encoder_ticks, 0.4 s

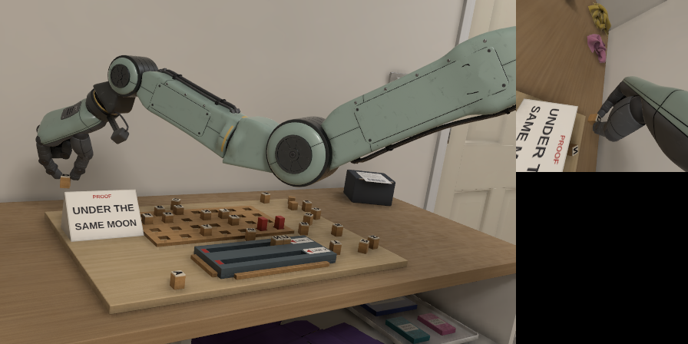R joints -26 50 58 1 -61 -45, 833 350 117, 44 -24 -86, 50 87 1, 4, tips 20 39 149, 21 72 150, 8 53 81, -13 49 73. Torso joints 632. Camera -211 729 398, 75 -62 -22, -61 -78 12
1756,2616,2710,2058,1349,1539,4,20,39,149,21,72,150,8,53,81,-13,49,73,632

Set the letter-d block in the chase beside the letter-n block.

1664,2540,2899,1769,1158,1894,0,21,49,146,22,62,148,8,53,77,-13,50,69,632
